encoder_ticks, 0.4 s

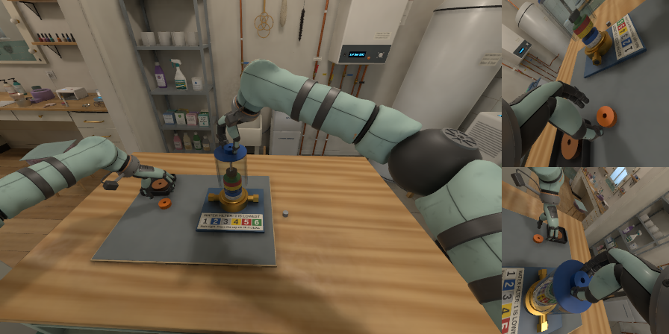R joints 106 28 -65 65 108 -79 39, 596 72 230, 0 0 -100, 71 71 0, 26, tips 13 19 104, 18 59 105, 4 58 105. L joints 68 68 -56 75 129 -69 -23, 595 306 61, 0 0 -100, -57 82 0, 48, tips 13 -9 104, 18 -70 106, 3 -70 106. Torso joints 237. Base. Head 1 28. Camera 159 4 487, 81 2 -59, 2 -100 0
3251,2368,1310,2788,3276,1145,2490,26,13,19,104,18,59,105,4,58,105,2822,2827,1406,2906,3511,1261,1790,48,13,-9,104,18,-70,106,3,-70,106,237,0,0,2048,2064,2371

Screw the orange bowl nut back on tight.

3245,2369,1309,2792,3273,1149,2490,12,15,39,98,17,45,101,4,52,102,2823,2825,1405,2901,3512,1258,1789,48,13,-9,104,18,-70,105,3,-70,106,237,0,0,2048,2064,2371
